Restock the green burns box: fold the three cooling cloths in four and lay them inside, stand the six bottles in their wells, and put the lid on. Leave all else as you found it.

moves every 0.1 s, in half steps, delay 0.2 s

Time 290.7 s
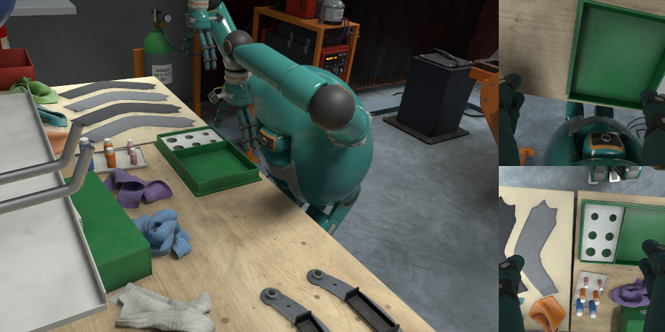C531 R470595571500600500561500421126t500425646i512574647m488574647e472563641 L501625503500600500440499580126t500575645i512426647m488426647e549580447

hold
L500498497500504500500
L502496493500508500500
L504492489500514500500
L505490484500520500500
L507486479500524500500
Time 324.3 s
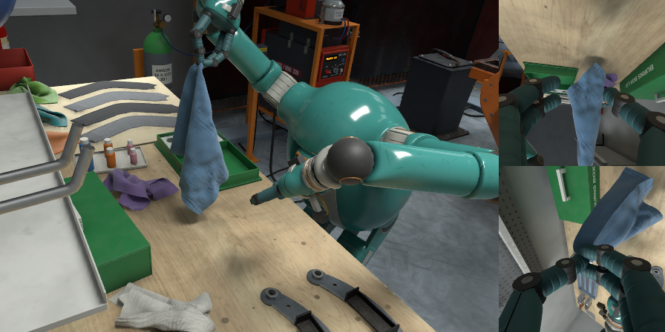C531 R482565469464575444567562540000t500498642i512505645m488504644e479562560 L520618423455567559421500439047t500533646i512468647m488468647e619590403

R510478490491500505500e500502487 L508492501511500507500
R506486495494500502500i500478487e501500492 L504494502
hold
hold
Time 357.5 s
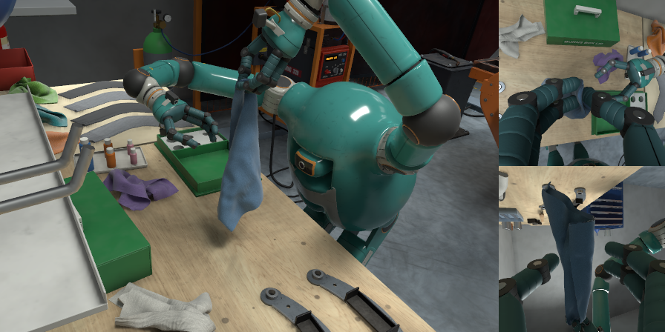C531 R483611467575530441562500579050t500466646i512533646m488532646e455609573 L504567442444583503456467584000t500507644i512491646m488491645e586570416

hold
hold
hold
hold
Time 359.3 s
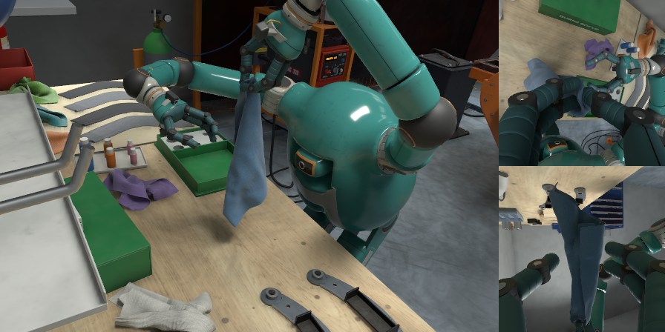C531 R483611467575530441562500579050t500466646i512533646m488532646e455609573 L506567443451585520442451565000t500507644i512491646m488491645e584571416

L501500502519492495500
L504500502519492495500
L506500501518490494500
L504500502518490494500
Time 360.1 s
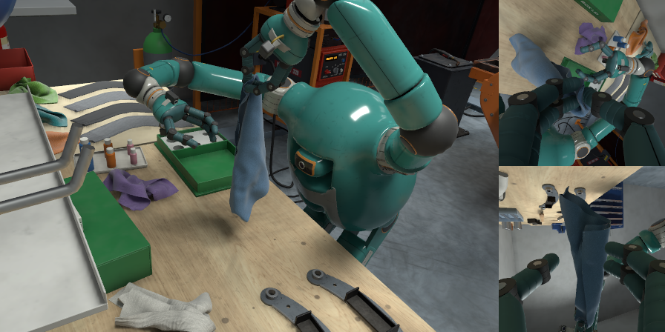C531 R483611467575530441562500579050t500466646i512533646m488532646e455609573 L507567444454581537430441540000t500507644i512491646m488491645e585574414

L502500503515492496500
L501500502510494497500
L503500500508496497500
hold
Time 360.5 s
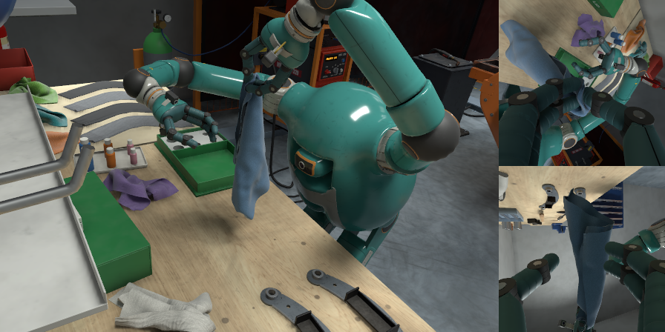C531 R483611467575530441562500579050t500466646i512533646m488532646e455609573 L508567445454578543426440529000t500506644i512491646m488491645e585575412

L500500500
hold
hold
hold
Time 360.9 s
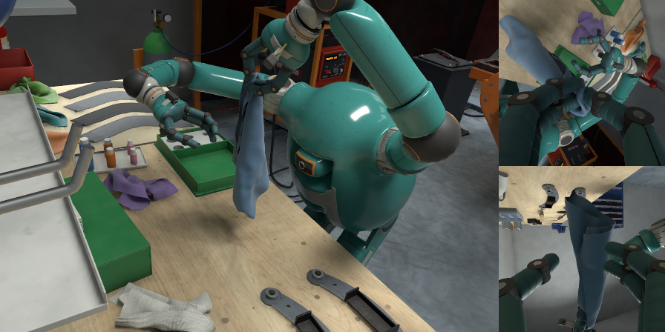C531 R483611467575530441562500579050t500466646i512533646m488532646e455609573 L508567445455577545425440527000t500506644i512491646m488491645e586576412

R503502498500496500500 L503500500503504500500
R506502498499494498500t500501500 L504500502504506502500
R510504497499490498500t500504499i500497500m500497500 L507500502504510502500
R512506496500488497500t500502500i500498500m500499500 L508500504505514504500e505504496
R514508495499486496500t500505499i500496500m500496500 L511500504507516502500
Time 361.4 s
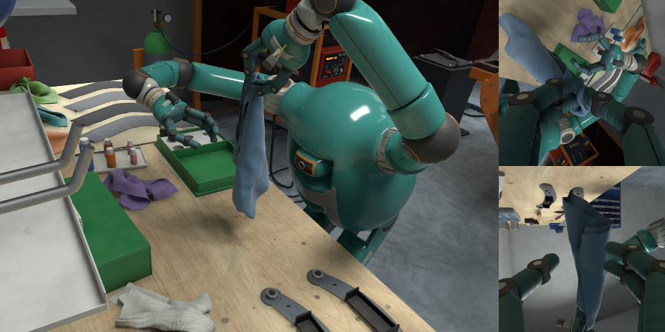C531 R483611467576530443560500580050t500466646i512533646m488532646e455610572 L509567445455576547426439528000t500506644i512491646m488491645e586577411

R516508495498484497500t500499500i500500501m500501500 L512500503507518502500
R518508494499482496500t500500501i500499500m500499500 L512500506507520502500
R518508494499482496500t500500501 L512502506507518502500
R516508495499484496500t500501500 L512502506508518504500
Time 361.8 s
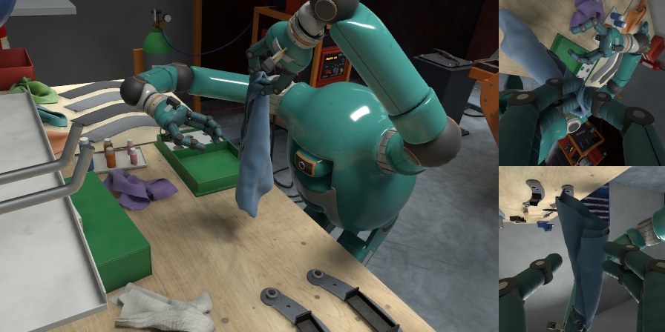C531 R487612467583527451551500586043t500470645i512530647m488530646e455612567 L511567446460573555431436533000t500506644i512491646m488491645e586578410

R516508495499484498500 L512500506508518504500
R518508494499482498500t500504499i500497500m500497500 L512500506508518504500
R519508495499482496500t500501500i500498500m500498500 L511502504507520502500
R518508494499482496500t500505499i500496499m500496499 L511502504507520502500
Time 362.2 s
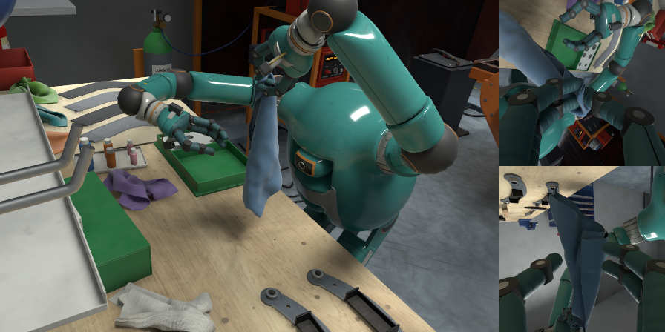C531 R490614466589525462539499592044t500469645i512530646m488530646e455615559 L514567447466569564437433539000t500506644i512491646m488491645e585581409

R516508495499484496500t500501500i500499500m500499500 L511500507508518504500
R519506495498484497500t500504500i500497500m500498500 L512500506505518504500
R519508495498482497500t500500501i500499501m500499501 L512500506505518504500
R516508495500482497500t500503500i500497500m500498500e510500464 L511500507508518504500
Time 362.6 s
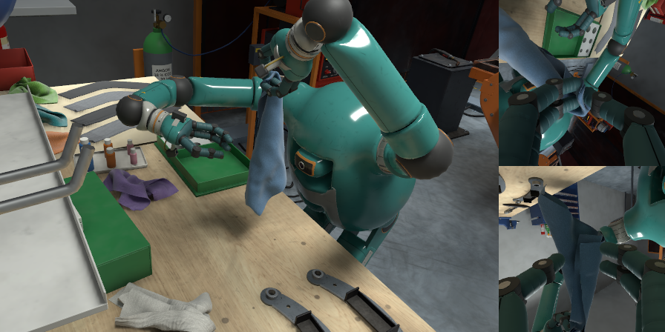C531 R494616465594522474527499596037t500473645i512527646m488527646e457617552 L516567449474564572445429544000t500506644i512491646m488491645e583583408

R516508495500484497500t500499500i500501500m500501500 L512502506508518504500
R516506495498484497500i500499500m500499500 L511502504507518502500
R515506493498486497500t500499500 L509500505506516501500
R511504494500490497500 L506500505504512502500
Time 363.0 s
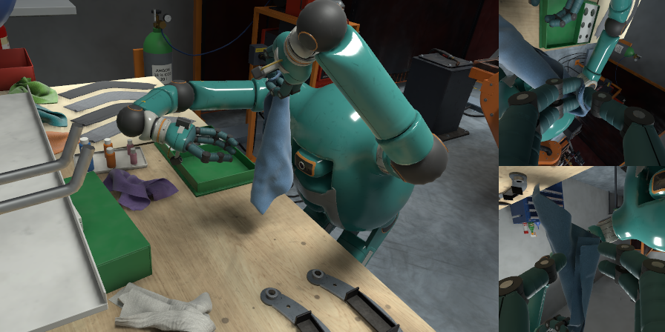C531 R498617464597519487514499599034t500475645i512525647m488526646e459618544 L519567450483560578454425547000t500506644i512491646m488491645e581585408

R509502498502492499500 L504500502504508502500
R504502499500496500500
hold
R500500500
